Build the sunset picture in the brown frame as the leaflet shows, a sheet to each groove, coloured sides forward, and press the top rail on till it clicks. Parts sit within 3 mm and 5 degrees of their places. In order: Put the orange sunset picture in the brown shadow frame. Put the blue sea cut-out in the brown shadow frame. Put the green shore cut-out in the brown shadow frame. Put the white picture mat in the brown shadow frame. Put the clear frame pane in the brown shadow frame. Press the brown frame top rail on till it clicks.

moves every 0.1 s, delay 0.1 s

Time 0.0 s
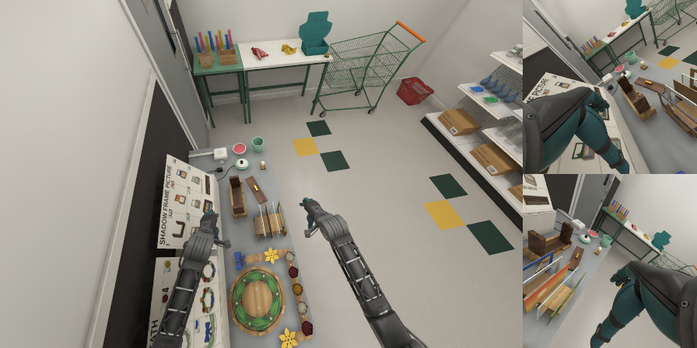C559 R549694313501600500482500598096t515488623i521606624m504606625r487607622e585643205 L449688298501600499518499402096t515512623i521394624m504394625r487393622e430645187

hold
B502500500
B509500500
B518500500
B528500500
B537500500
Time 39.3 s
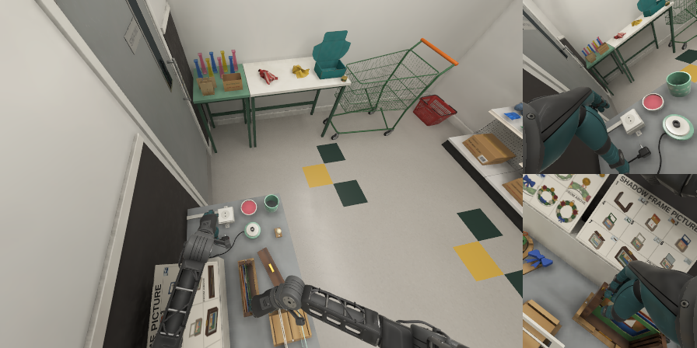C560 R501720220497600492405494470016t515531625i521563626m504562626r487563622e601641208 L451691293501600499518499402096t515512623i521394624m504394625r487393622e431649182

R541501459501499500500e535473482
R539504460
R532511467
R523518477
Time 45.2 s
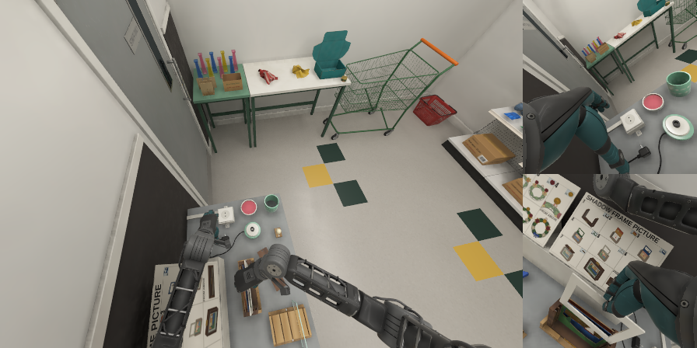C560 R486695242496599487405492469000t515540624i521554625m504553625r487550622e589646219 L451691293501600499518499402096t515512623i521394624m504394625r487393622e431649182

R500504500
R500505501
R499506502
R499508503
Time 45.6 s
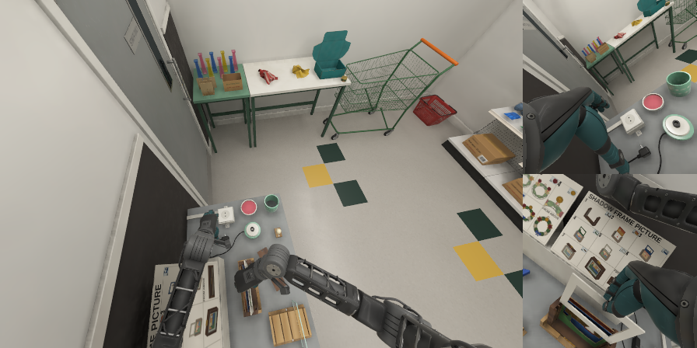C560 R486696242497599488406493468000t515540624i521554625m504553625r487550622e588646220 L451691293501600499518499402096t515512623i521394624m504394625r487393622e431649182

R500508500502500500500
R501507497504500501500
R501505496m501499499r500498499
R500503497502500501500
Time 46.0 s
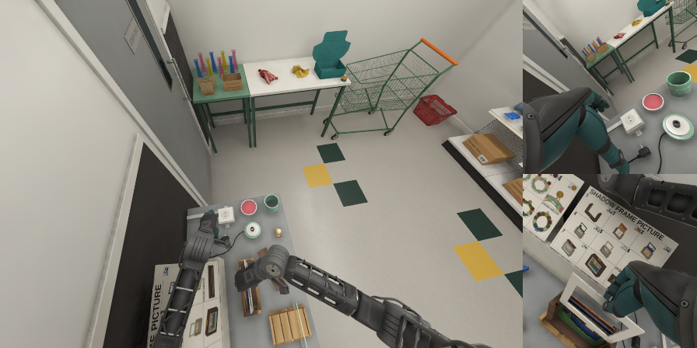C560 R486700242496599490406493468000t515540624i521554625m504553625r487550622e589646219 L451691293501600499518499402096t515512623i521394624m504394625r487393622e431649182

R500501499
hold
hold
hold
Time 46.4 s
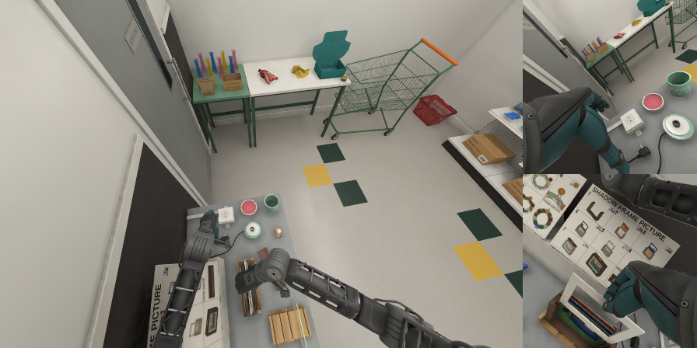C560 R486700241495600492406493467000t515539624i521554625m505553624r487550622e589646218 L451691293501600499518499402096t515512623i521394624m504394625r487393622e431649182

R500505499501499500500e498501496
R500510498502499500500
R500519497502500500500
R501527497502500500500
R501537498
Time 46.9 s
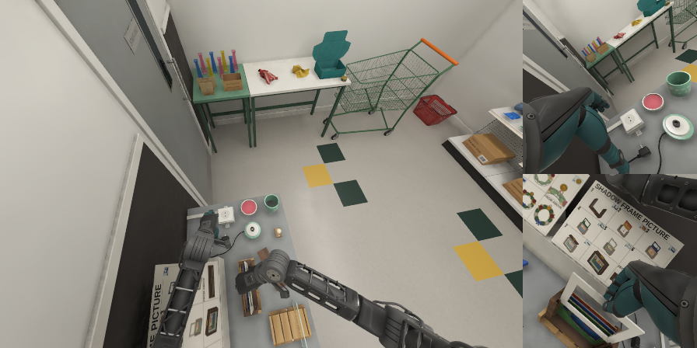C560 R486704241496600494406494467000t515540624i521554625m505553624r487550622e589646217 L451691293501600499518499402096t515512623i521394624m504394625r487393622e431649182

R500542499
R500540501
R500533500
R500523500
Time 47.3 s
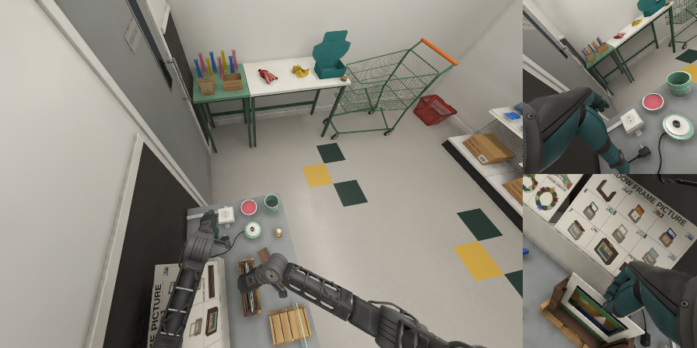C560 R486720240496600495406494466000t515539624i521554625m505553624r487550622e586647217 L451691293501600499518499402096t515512623i521394624m504394625r487393622e431649182

R500515500t500506498i500496498
Rt500502500i500499500r500499500
R500502500t500499500i500501500m500501500r500501500
Rt500497500i500503500m500504500r500504500
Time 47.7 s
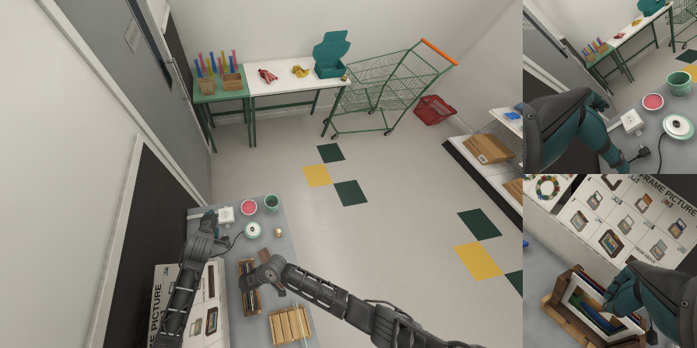C560 R486727240496600495406494466000t515539624i521555625m505553624r487550622e584648217 L451691293501600499518499402096t515512623i521394624m504394625r487393622e431649182

Rt500495499i500505499m500506500r500506500
Rt500493500i500507500m500507501r500509500
Rt500495500i500505500r500509500
hold
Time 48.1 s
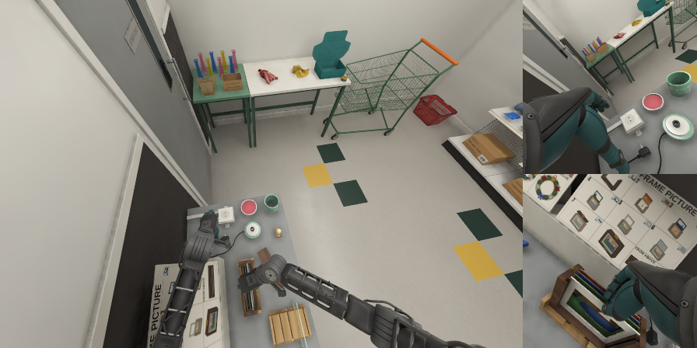C560 R486727240495600495406494466011t515534624i521560625m505559625r487556622e584648217 L451691293501600499518499402096t515512623i521394624m504394625r487393622e431649182

Rm499502500
hold
Rr501501500
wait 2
R500495500
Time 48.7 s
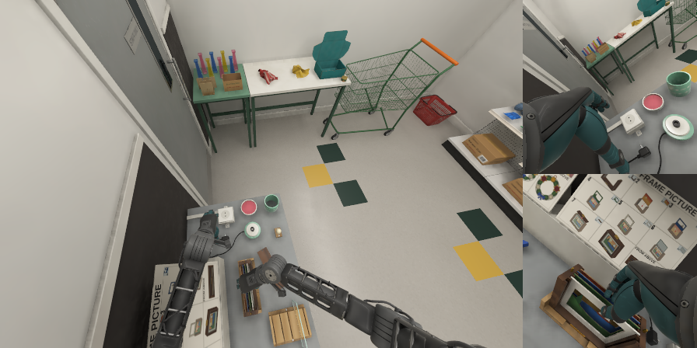C560 R486727240496600495406494466016t515531624i521562625m504562625r488563622e584648217 L451691293501600499518499402096t515512623i521394624m504394625r487393622e431649182

R502489499
R508483495
R515482490
R526488482500501500500e528491483
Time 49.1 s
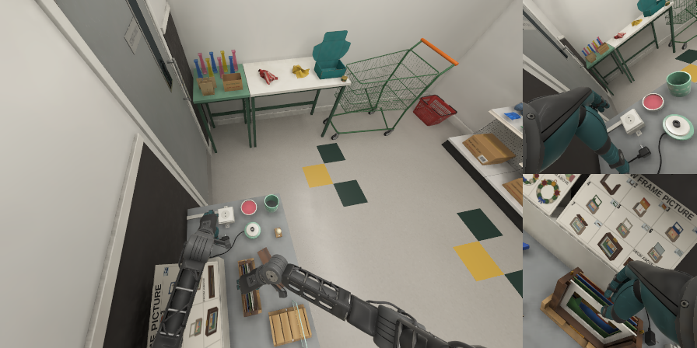C560 R487723240495600495406494466016t515531624i521562625m504563625r488563622e586647217 L451691293501600499518499402096t515512623i521394624m504394625r487393622e431649182

R536495475e535486478
R545500469499501500500
R547500468
R548501466499501500500
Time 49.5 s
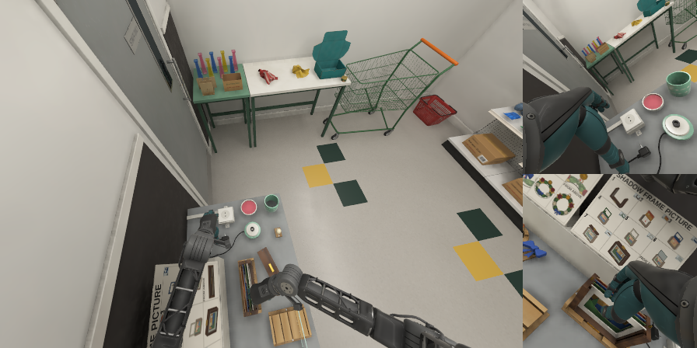C560 R500720230495600495406494468016t515531624i521562625m504563625r488563622e600642209 L451691293501600499518499402096t515512623i521394624m504394625r487393622e431649182

R548501466
R548501467499501499500
R548500467
R547501467
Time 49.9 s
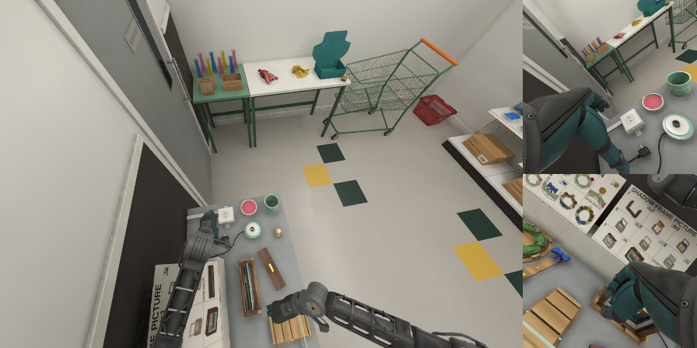C560 R517720218495600494405494468016t515531624i521562625m504563625r488563622e617630203 L451692293501600499518499402096t515512623i521394624m504394625r487393622e431649182

R545504469499501500500
R536511475e518479497
R526518482e507491498
R514519490e500501500
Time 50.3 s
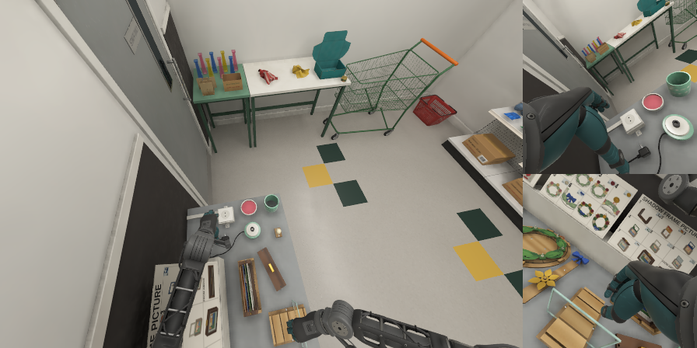C560 R537721205496600493405494470016t515531624i521562625m504563625r488563622e628618202 L451692293501600499518499402096t515512623i521394624m504394625r487393622e431649182

R506515497e497504502
R500508500e497504501
R499503499
hold
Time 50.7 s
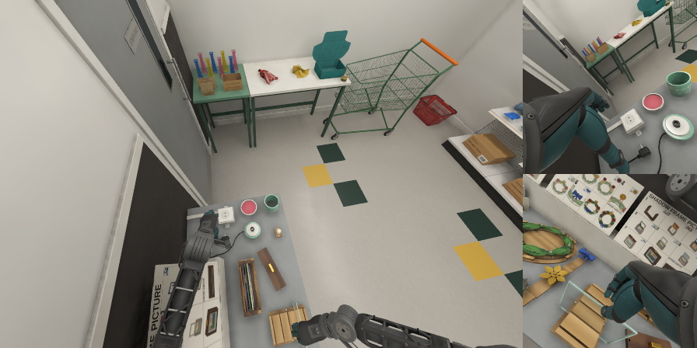C560 R541727202496600493405494470016t515531624i521562625m504563625r488563622e628619202 L451691293501600499518499402096t515512623i521394624m504394625r487393622e431649182

hold
hold
R501505501500500499500
R501511501
R500514501
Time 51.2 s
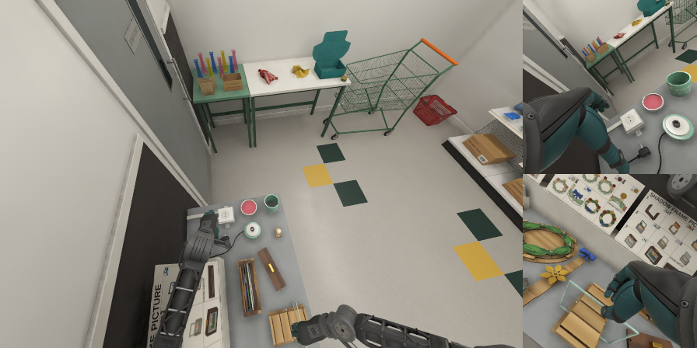C560 R541729202497600493405495470016t515531624i521562625m504563625r488563622e627619202 L451691293501600499518499402096t515512623i521394624m504394625r487393622e431649182

R500513500
R500508500
hold
hold
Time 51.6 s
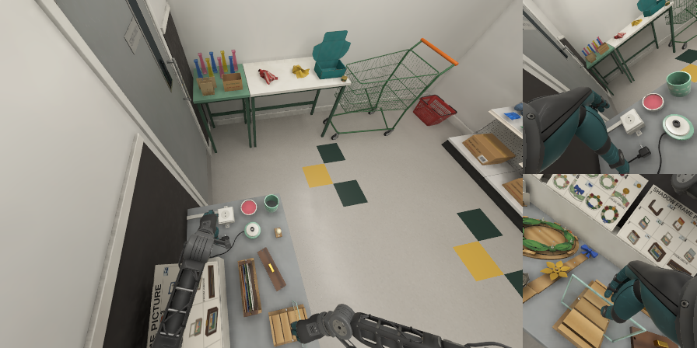C560 R541733202497600493405495470016t515531624i521562625m504563625r488563622e625622202 L451691293501600499518499402096t515512623i521394624m504394625r487393622e431649182

R500500500t500505500i500496500m500496500r500495500
hold
Rt500505500i500496500m500495500r500495500
Rt500504500i500496500m500495500r500495500
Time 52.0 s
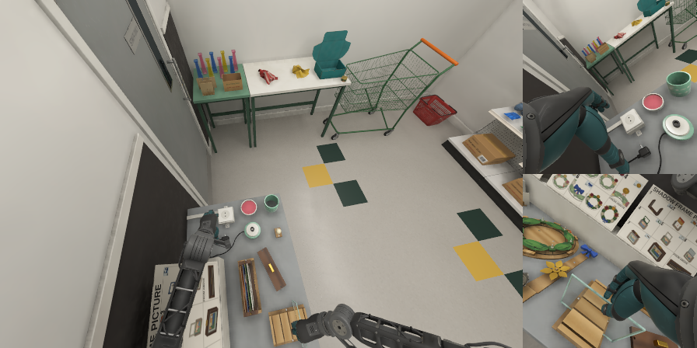C560 R541733202497600493405495470009t516535624i521559625m504559625r488559622e625622202 L451691293501600499518499402096t515512623i521394624m504394625r487393622e431649182

Rt499504500i500496500m500495500r500495500
Rt499504500i500495500m500495500r500494500
Rt500505500i500495500m500495500
Rt500503499i500499499m501500500r500497500
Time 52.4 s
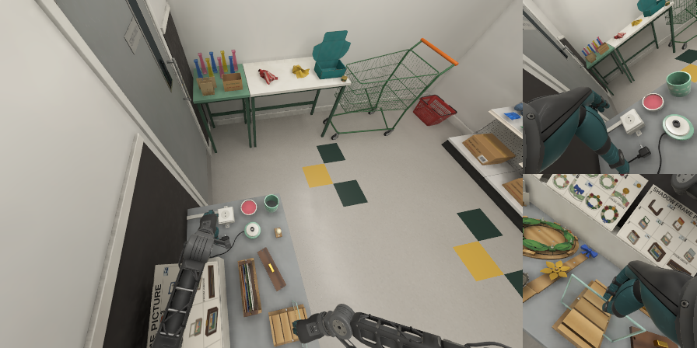C560 R541733202497600493405495470001t515539625i521555626m504554625r488553622e625622202 L451691293501600499518499402096t515512623i521394624m504394625r487393622e431649182

Rt501508497i499497498m501500499
Rt501512495i499495497m500499498
Rm500497498r500497499
Ri500493498
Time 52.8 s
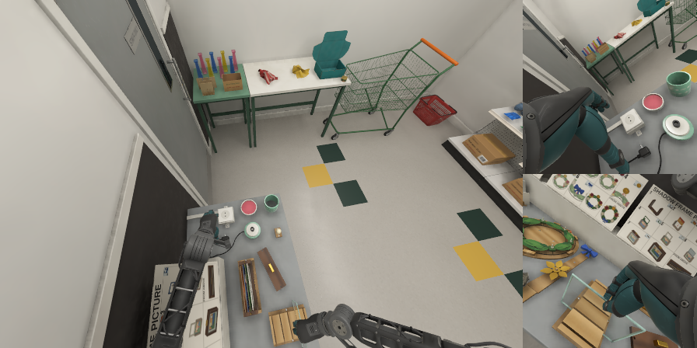C560 R541733202497600493405495470000t515540624i521555625m504553625r487551622e625622202 L451691293501600499518499402096t515512623i521394624m504394625r487393622e431649182

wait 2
R500495500r501497499
R500488500
R501476500
R501466500
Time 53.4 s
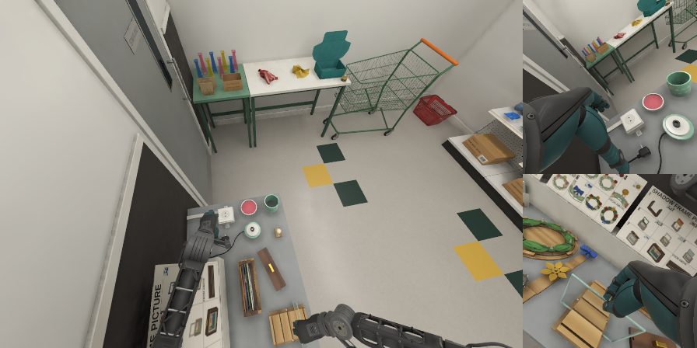C560 R541731202497600493405495470000t515540624i521554625m504553625r488550622e626621202 L451691293501600499518499402096t515512623i521394624m504394625r487393622e431649182

R500454500
R500447500
R500443500e520468500
R499444501e517469502
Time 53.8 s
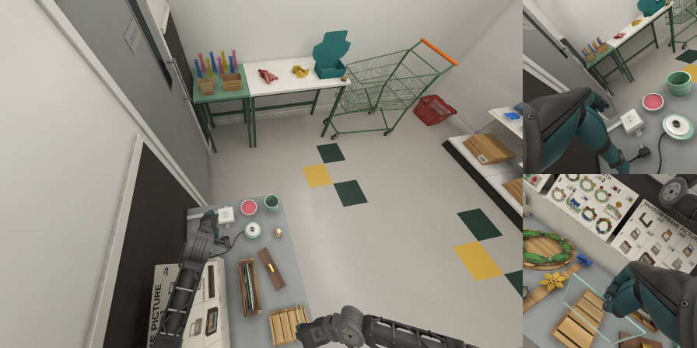C560 R541714202497600493405495470000t516540624i522554625m504553625r488549622e633611203 L451691293501600499518499402096t515512623i521394624m504394625r487393622e431649182

R495451504e512476504
R489460509e506488505
R478475516
R468486524499500500500
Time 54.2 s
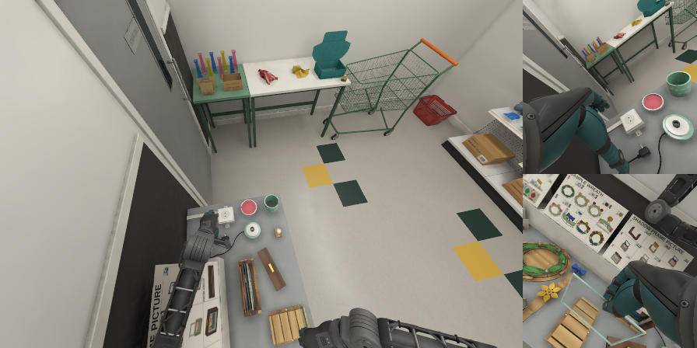C560 R539694204497600493405495470000t516540624i522554625m504553625r488549622e638602204 L451692293501600499518499402096t515512623i521394624m504394625r487393622e431649182

R459495531
R455498534499499500500
R453500534499499500500
R453500535498499500500
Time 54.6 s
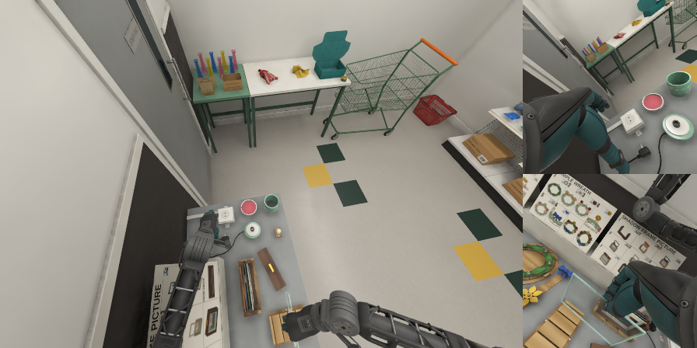C560 R524690215497600492405494470000t516540624i522554625m504553625r488549622e628618202 L451692293501600499518499402096t515512623i521394624m504394625r487393622e431649182

R453500535m500499500
R453500535499500500500e449540518
R454500534499500500500e449534520
R456500533e451528523
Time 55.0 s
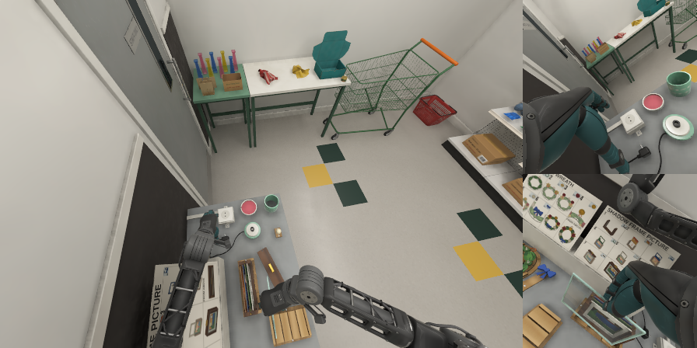C560 R505691229497599490405494469000t516540624i522555625m504553625r488549622e609636208 L451691293501600499518499402096t515512623i521394624m504394625r487393622e431649182

R463502529499500500500e459520522
R471505522e467513517
R483509512
R492510506
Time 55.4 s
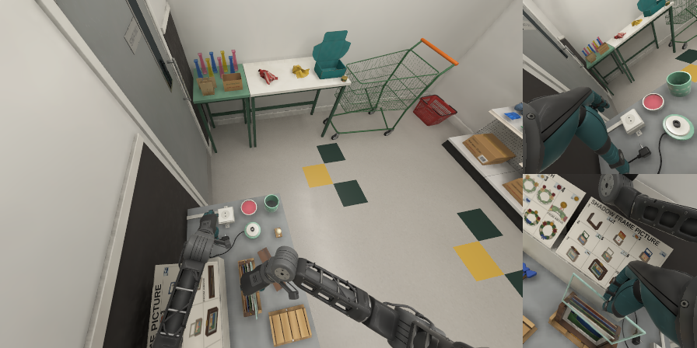C560 R490692241498599488405494469000t516540624i522555625m504553625r488549622e592645217 L451691293501600499518499402096t515512623i521394624m504394625r487393622e431649182

R498508501
R500503500500500500500
R500500500
hold
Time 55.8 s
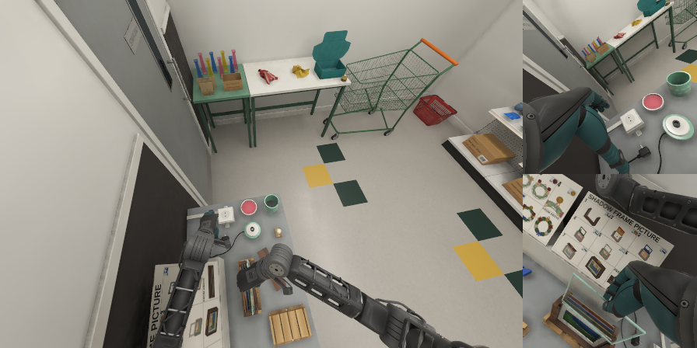C560 R488695242497599488405494469000t516540624i522555625m504553625r488549622e590646218 L451691293501600499518499402096t515512623i521394624m504394625r487393622e431649182

hold
hold
R500501500499498500500
R500503500498497500500
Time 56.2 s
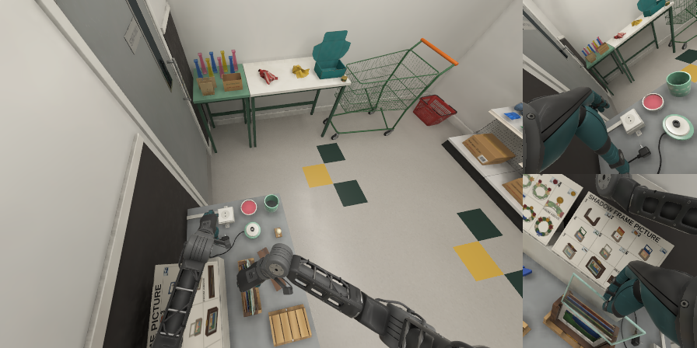C560 R488695242498599488405494469000t516540624i522555625m504553625r488549622e590646218 L451691293501600499518499402096t515512623i521394624m504394625r487393622e431649182

R500504500
R500505500499499500500
R499506501
R499507503
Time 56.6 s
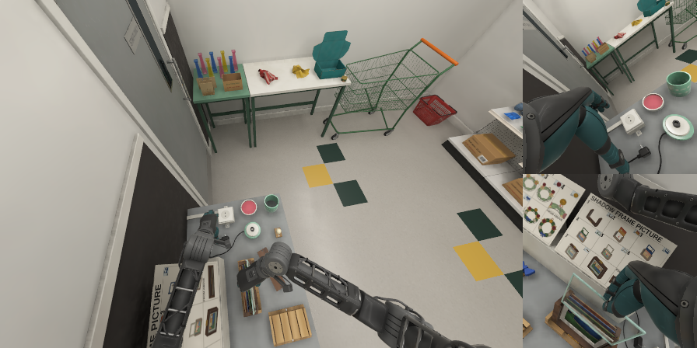C560 R488696242498599486406493466000t516540624i522555625m504553625r488549622e589646219 L451691293501600499518499402096t515512623i521394624m504394625r487393622e431649182

R500508501502500501500
R501507497504500501500
R501505495
R500503497502500500500
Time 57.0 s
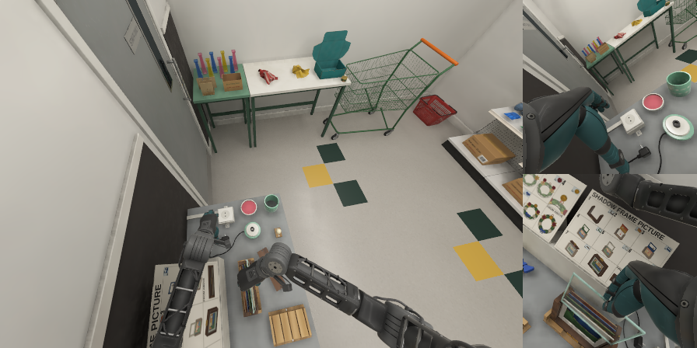C560 R488699242497599488406493466000t516540624i522555625m504553625r488549622e589646218 L451691293501600499518499402096t515512623i521394624m504394625r487393622e431649182

hold
R500501500501500500500
R500500500
hold
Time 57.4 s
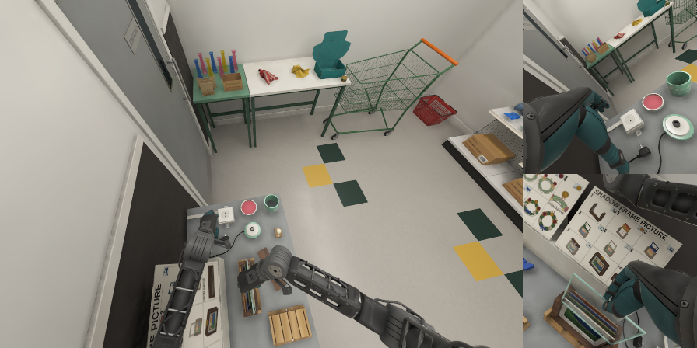C560 R488700242497599490406494466000t516540624i522555625m504553625r488549622e590646218 L451691293501600499518499402096t515512623i521394624m504394625r487393622e431649182

hold
R500504499
R501510498501500500500
R501519497502500501500
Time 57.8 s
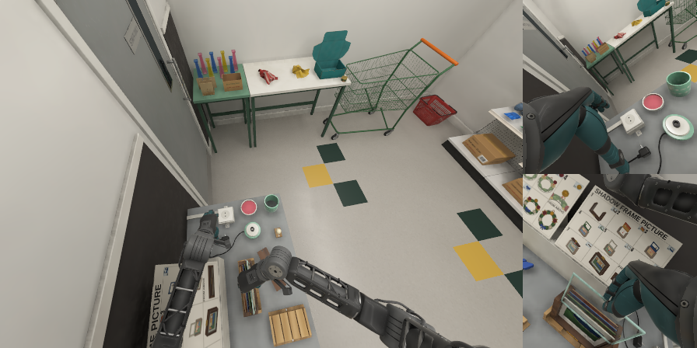C560 R488701241497599490406494466000t516540624i522555625m504553625r488549622e590646218 L451691293501600499518499402096t515512623i521394624m504394625r487393622e431649182

R501528498
R500537499
R500541500
R500539499
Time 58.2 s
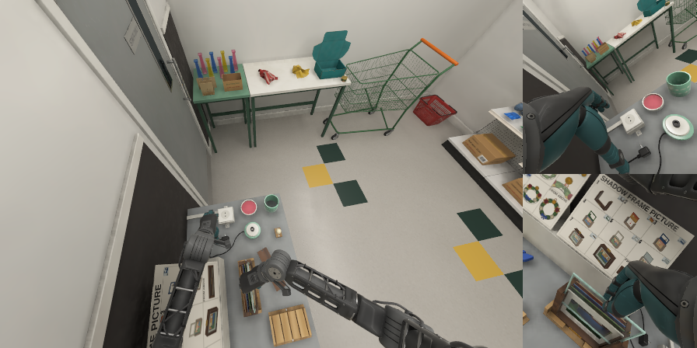C560 R488714241496600492406494466000t516540624i522554625m504553625r488549622e589646217 L451691293501600499518499402096t515512623i521394624m504394625r487393622e431649182

R501533499e489503498
R500523500
R499514500t500508498i499495498r500498499
R500507500t500503499i500498499m500499500r500499500
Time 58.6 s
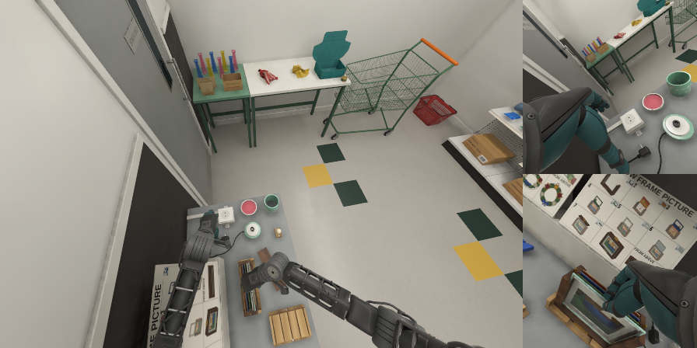C560 R489726241496600492406494466000t516540624i521555625m504553625r488549622e585647216 L451691293501600499518499402096t515512623i521394624m504394625r487393622e431649182

Rt500499500i500501500m500501500r500501500
Rt500497500i500503500m500504500r500504500
Rt500495500i500505500m500506500r500505500
Rt500493499i500507500m500508500r500513500
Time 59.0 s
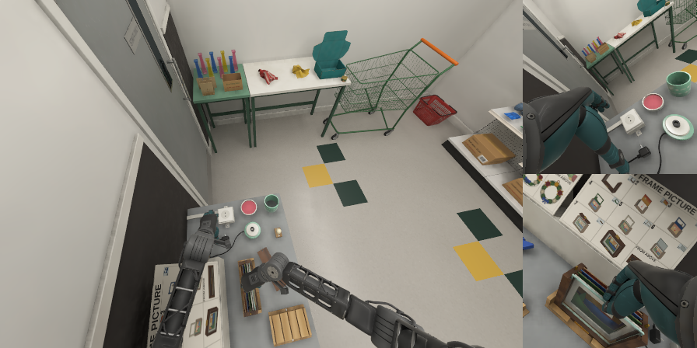C560 R488727241496600492406494466004t515537624i521557625m504555625r488552622e584648217 L451691293501600499518499402096t515512623i521394624m504394625r487393622e431649182

Rt500495500i500505500r500508499
Rr500507500
hold
hold
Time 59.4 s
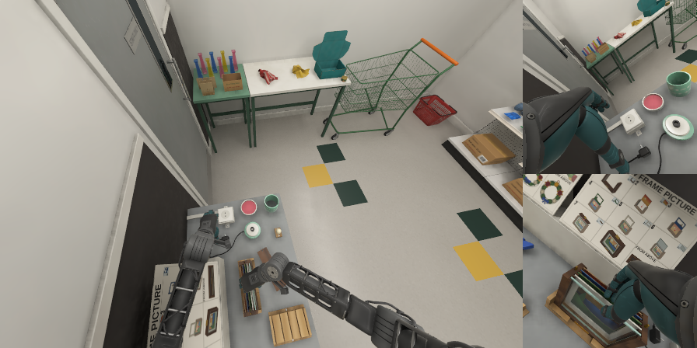C560 R489727241496600492406494466016t515531624i521562625m504562625r488561622e584648217 L451691293501600499518499402096t515512623i521394624m504394625r487393622e431649182

R500496500
R501491501t500496500i500504500m500504500r500504500
R504485504501499500500
R510482508
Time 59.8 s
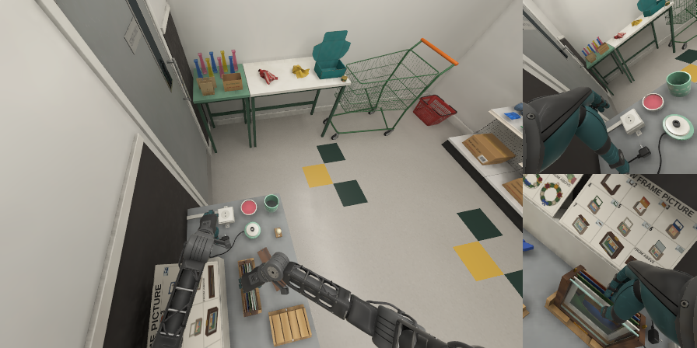C560 R489725241496600492406494466018t515530624i521563625m504563625r488564622e585647216 L451691293501600499518499402096t515512623i521394624m504394625r487393622e431649182

R519486514501498499500
R527495521501497499500
R533506527502496499500
R536515529502496499500
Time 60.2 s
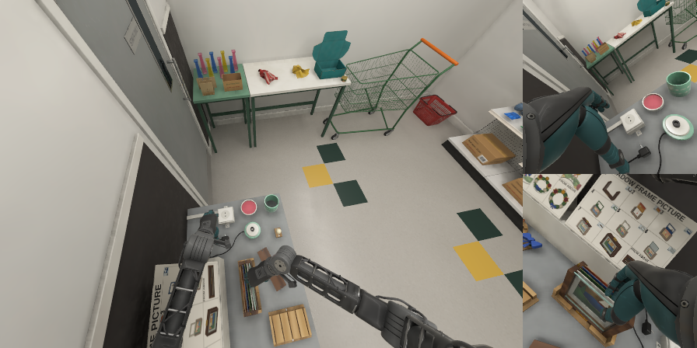C560 R497720247497600494408495462024t515527624i521566625m504566625r488567622e591646219 L451691293501600499518499402096t515512623i521394624m504394625r487393622e431649182

R533526526502496499500
R527535522503495499500
R518543515503495499500
R511546509502496499500
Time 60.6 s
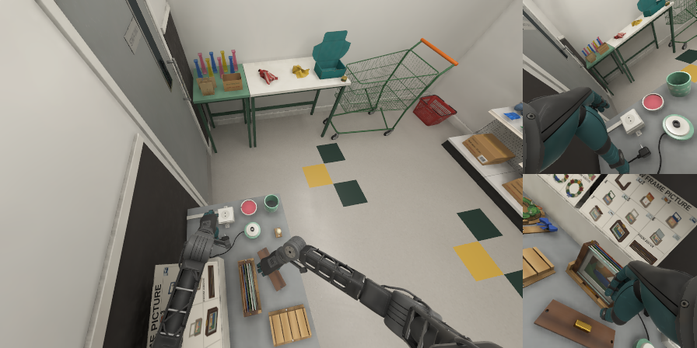C560 R510732257499600497410498456024t515527624i521566625m504566625r488567622e594644225 L451691293501600499518499402096t515512623i521394624m504394625r487393622e431649182

R505542504502497499500
R502535502502497500500
R500524500
R500515500501499500500
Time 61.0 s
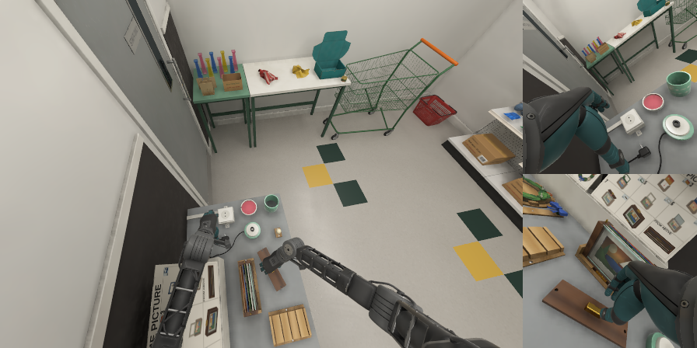C560 R512748259499600499412499452024t515527624i521566625m504566625r488567622e586646228 L451691293501600499518499402096t515512623i521394624m504394625r487393622e431649182

R500507499
hold
hold
hold
hold
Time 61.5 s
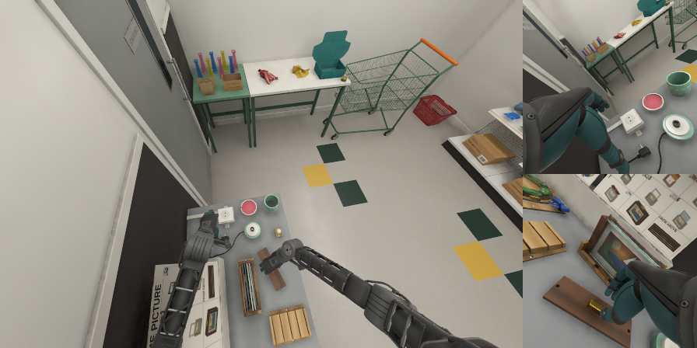C560 R512750259500600500412500452024t515527624i521566625m504566625r488567622e583647229 L451691293501600499518499402096t515512623i521394624m504394625r487393622e431649182

R500504500
R501509500500501499500
R500516500
R500520500
R500518500
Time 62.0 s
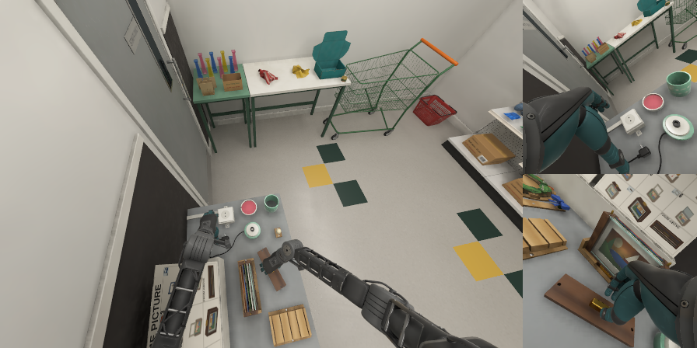C560 R512754259500600500412500453024t515527624i521566625m504566625r488567622e581647229 L451691293501600499518499402096t515512623i521394624m504394625r487393622e431649182

R500512500
R501506500
hold
hold
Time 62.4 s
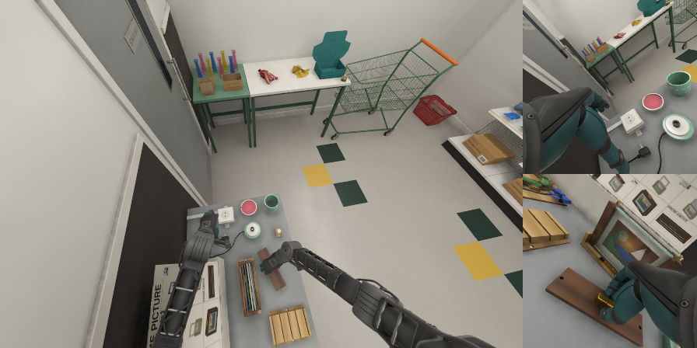C560 R512759259500600500412500453024t515527624i521566625m504566625r488567622e576648231 L451691293501600499518499402096t515512623i521394624m504394625r487393622e431649182

R500500500t500506500i500495500m500496500r500494500
hold
Rt500506500i500495500m500495500r500494499
Rt500505500i500495500m500495500r500494499
Rt500505500i500495500m500495500r500494500
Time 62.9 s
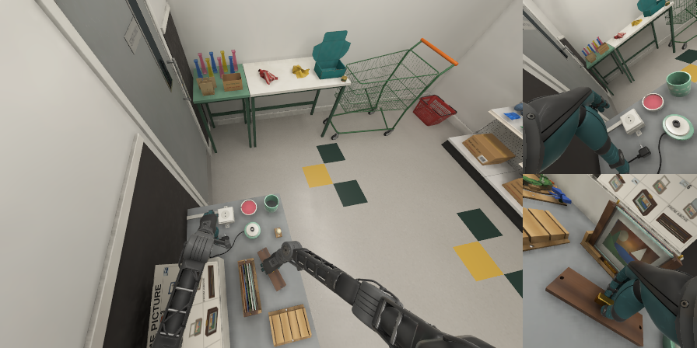C560 R512759259500600500412500453014t515533625i521562625m504562625r488561622e576648231 L451691293501600499518499402096t515512623i521394624m504394625r487393622e431649182

Rt500501500i500498500m500499500
Rt500506498i499498499
Rt500510496i499496498m500498498
Rt501513495i499494497m500497498
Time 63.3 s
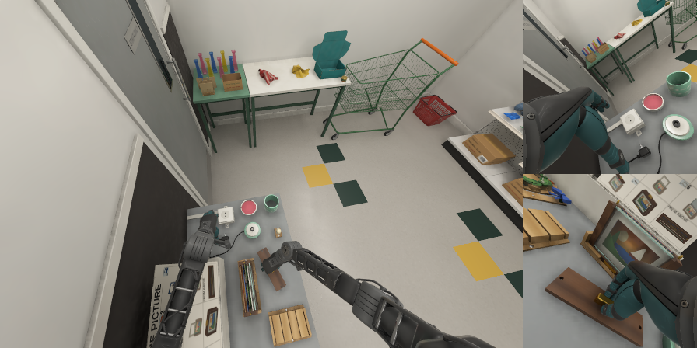C560 R512759259500600500412500453011t515534625i521560626m504560626r488555622e576648230 L451691293501600499518499402096t515512623i521394624m504394625r487393622e431649182

Rt501511496
Rt501511497i500493498m500496499r500499500
hold
hold
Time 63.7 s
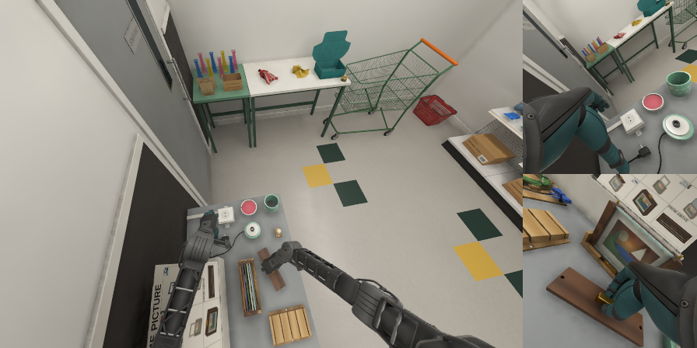C560 R512759259500600500412500453010t515535624i521560625m504560625r488555622e576648231 L451691293501600499518499402096t515512623i521394624m504394625r487393622e431649182

hold
R500496500
R500490500
R500479500
